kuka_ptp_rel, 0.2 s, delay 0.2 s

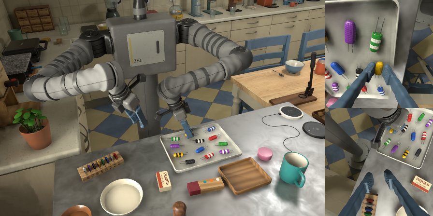R joints 78 43 -65 102 -115 119 -102, 474 -137 175, -21 34 -92, 85 53 0, 27. L joints 85 19 -101 109 -145 123 -54, 437 86 22, 7 33 -94, -98 20 0, 17. Camera 1199 -258 710, -80 24 -55, 31 95 -4

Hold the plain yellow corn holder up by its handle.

R: PTP_REL {A1 -2.23, A2 -0.16, A3 1.89, A4 0.33, A5 -0.06, A6 -2.23, A7 4.51}
L: PTP_REL {A1 0.84, A2 0.05, A3 0.30, A4 0.30, A5 0.62, A6 0.55, A7 -0.24}
L: GRIP(0.0)
